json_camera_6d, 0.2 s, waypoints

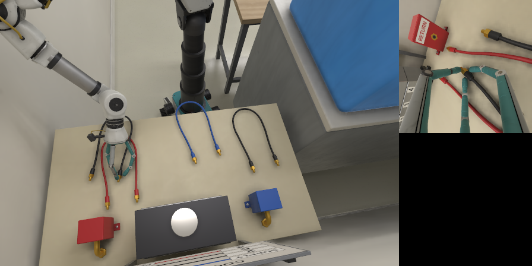R -319 164 831, -7 93 36, 0 -36 93, 24, tips 0 -19 200, 17 8 199, -17 8 199. Base. Camera 1716, 5 -40 -91
{"arm": {"position": [-0.319, 0.164, 0.831], "rotation": [-0.998, -0.067, -0.022, 0.004, -0.359, 0.933], "gripper": 0.024, "thumb": [0.000, -0.019, 0.200], "index": [0.017, 0.008, 0.199], "middle": [-0.017, 0.008, 0.199]}, "base": [0.000, 0.000, 0.000]}

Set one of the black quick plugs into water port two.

{"arm": {"position": [-0.319, 0.165, 0.833], "rotation": [-0.998, -0.066, -0.022, 0.004, -0.362, 0.932], "gripper": 0.014, "thumb": [0.000, -0.013, 0.199], "index": [0.012, 0.007, 0.199], "middle": [-0.012, 0.007, 0.199]}, "base": [0.000, 0.000, 0.000]}
